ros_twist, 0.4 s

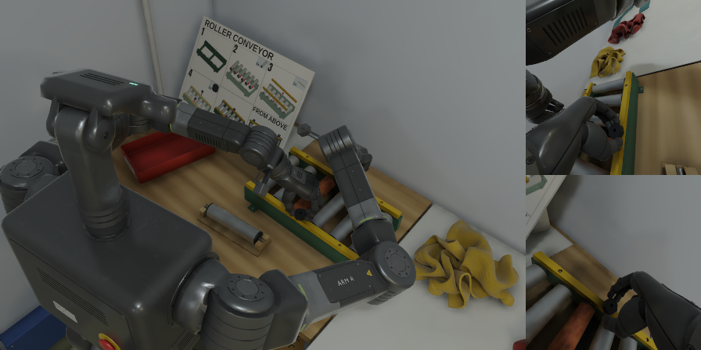R 620 -144 82, 0 1 -100, 100 -8 0, 30, tips 15 24 124, 24 70 125, 6 70 125, -9 39 63, -21 39 58. L 446 -111 81, 0 0 -100, -42 91 0, 20, tips 14 -30 124, 24 -66 126, 5 -64 125, -10 -41 57, -21 -41 52. Base. Camera -247 -435 1026, 58 36 -73, 54 -84 1

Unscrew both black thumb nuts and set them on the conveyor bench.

right_twist: {linear: {x: 0.000, y: 0.004, z: 0.000}, angular: {x: -0.01, y: -0.01, z: -1.03}}
right_gripper: {position: 0.019}
right_thumb: {thumb_x: 0.001, thumb_y: 0.019, thumb_z: -0.003}
right_index: {index_x: -0.001, index_y: -0.012, index_z: -0.002}
right_middle: {middle_x: 0.000, middle_y: -0.012, middle_z: -0.003}
right_ring: {ring_x: 0.000, ring_y: 0.001, ring_z: 0.001}
right_little: {little_x: 0.000, little_y: 0.000, little_z: 0.000}
left_twist: {linear: {x: 0.001, y: 0.001, z: 0.003}, angular: {x: -0.02, y: 0.00, z: 1.02}}
left_gripper: {position: 0.019}
left_thumb: {thumb_x: -0.012, thumb_y: 0.043, thumb_z: 0.011}
left_index: {index_x: 0.002, index_y: -0.028, index_z: 0.008}
left_middle: {middle_x: -0.002, middle_y: -0.019, middle_z: 0.007}
left_ring: {ring_x: 0.000, ring_y: 0.001, ring_z: 0.000}
left_little: {little_x: -0.002, little_y: 0.000, little_z: 0.000}
cmd_vel: {linear: {x: 0.000, y: 0.000}, angular: {z: 0.000}}
